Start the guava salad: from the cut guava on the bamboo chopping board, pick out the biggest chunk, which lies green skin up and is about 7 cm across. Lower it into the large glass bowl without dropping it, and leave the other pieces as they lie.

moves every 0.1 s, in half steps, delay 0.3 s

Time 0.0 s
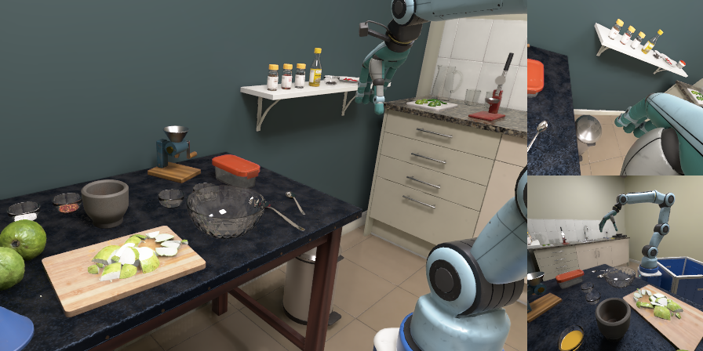C521 R571546507500600500492500600114t518487647i525624648m505625649r485625645l467623622e615489374

hold
Rm500498500
Ri497500500m500477498r500488501l500497501
Ri495500500m500448482r500451492l502474508
Ri494500499m502437454r502431465l507437495
Rm503457450r503444438l509430461
Ri498502499m502483467r503476447l506457446
Rl501490460
Rm500499493l500501485
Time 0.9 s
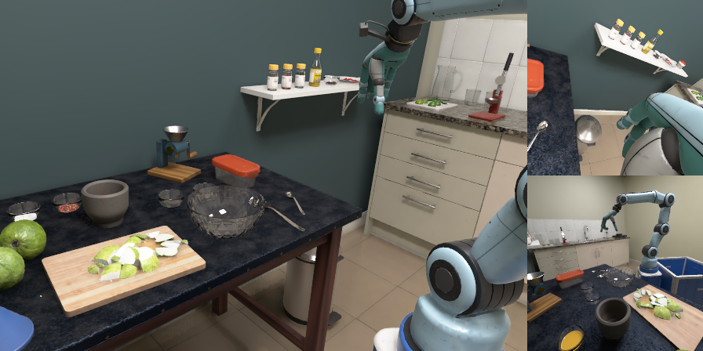C521 R571546507500600500492500600085t518487647i519621649m506560615r486559620l471570625e615489374

Ri499500500m500500494r500500498l500502494
R487504494t500503501i500496500
R468510485500502500500t500507501i500493500
R438518472500504500500t500510501i500491500
R411524459500504500500t500510500i500491500
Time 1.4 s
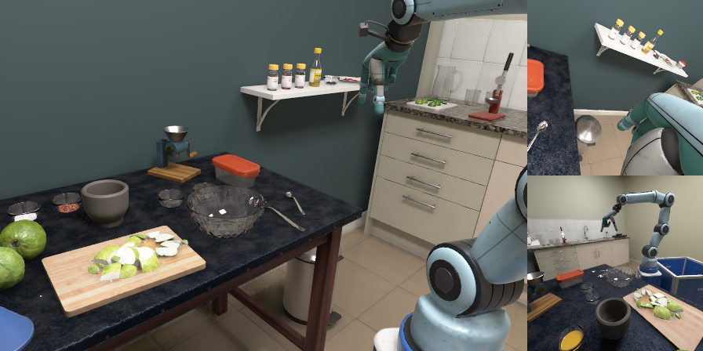C521 R571546507500600500492500600081t518487647i518620649m507552589r488548579l474546572e615489374

R394530453500506500500t500510500i500490500
R387532447500508500500t500510500i500490500
R383534447500508502500t500510500i500495500
R383534447500508502500t500504500i500497500
R383534447500510502500t500503500
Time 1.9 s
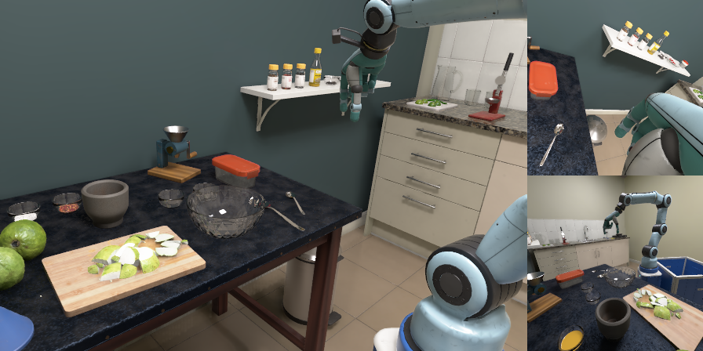C521 R555551499501600500495500600058t518503648i518604649m507552588r488548579l474547572e622489379

R383536447498510502500t499500500l501500499
R383536447498510502500t500508500i501491500m500500498r500500498l501500498
R383536447498510502500t500501500i500499500m500500501r500501500l500500499
R383534447500512500500t500503500i500498500m500500501r500500501
R383534447500512500500t500499500i500504500r500500501l500500501
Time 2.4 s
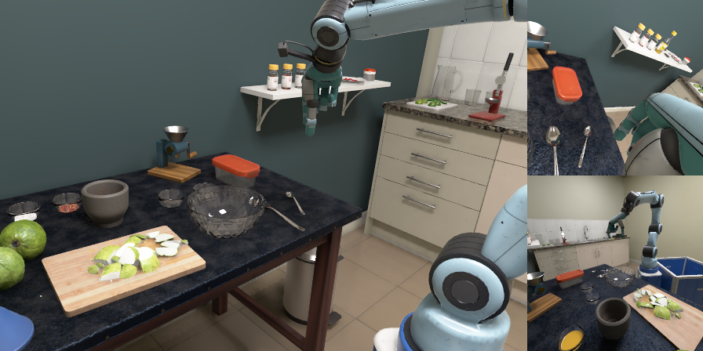C521 R529558487500600501503499600048t518510648i518599649m507552588r488548579l475547571e622488394

R383534447500512502500i500503500
R383536447498512502500
R383536447498512502500
R383536447498512500500
R383534447500512500500
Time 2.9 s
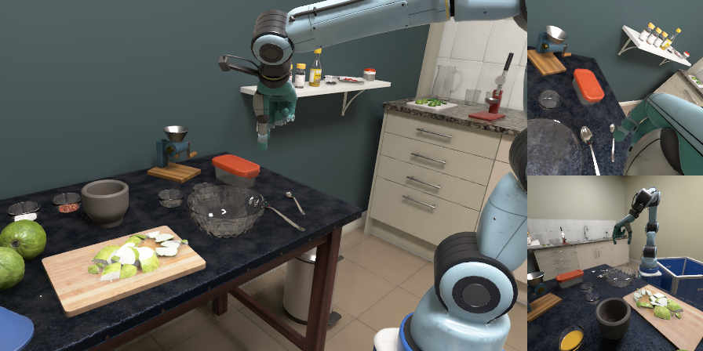C521 R502566476500600502512498599045t518513648i518599649m507552589r488548579l474547571e605486407

R385534447500512502500
R385534447500512502500
R385536447498510502500
R383536447498510500500
R385538447500510500500
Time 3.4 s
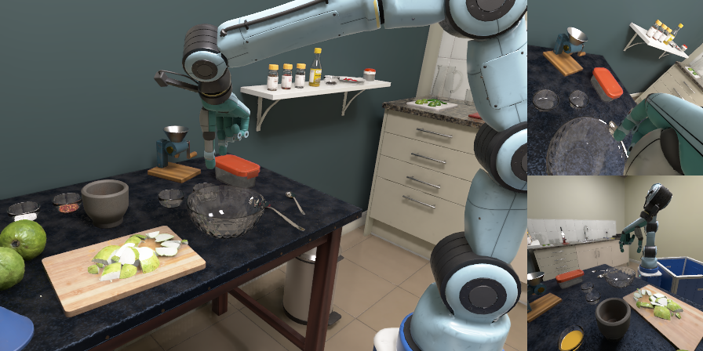C521 R476574464501600502522498598045t518513648i518599649m507552589r488548579l474547571e579489412

R385540447500510502500
R387544447500510502500
R387548447500510502500
R389552450500508502500
R394560453500508502500
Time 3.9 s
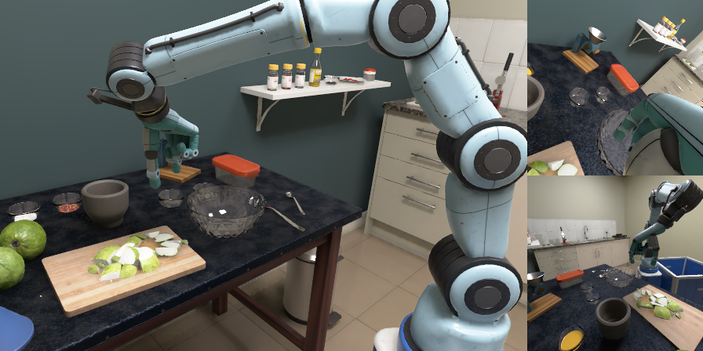C521 R450582452501600501530498595045t518513648i518599649m507552589r488548579l474547571e553497412

R402570456500508502500
R423574463
R449570476500504502500
R476552488
R490528496
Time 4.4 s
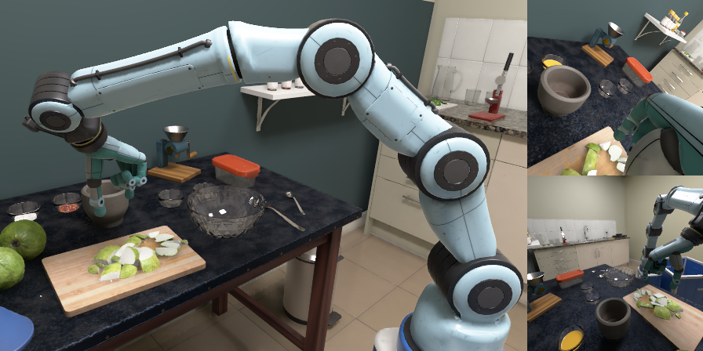C521 R429593442501600502536498593045t518513648i518599649m507552589r488548579l474547571e527513409

hold
hold
hold
R502524498
R504548499
R504572499
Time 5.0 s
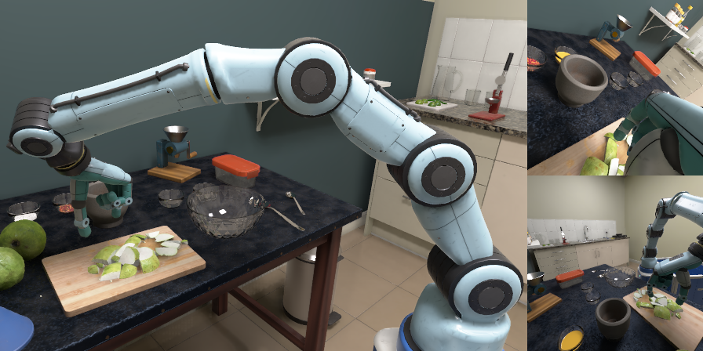C521 R422603439500600502538498593045t518513648i518599649m507552589r488548579l474547571e519520407

R502578498
R502568498
R500550498t500501500i500499500
R502530500t500505500i500495500
R500518500t500508500i500492500
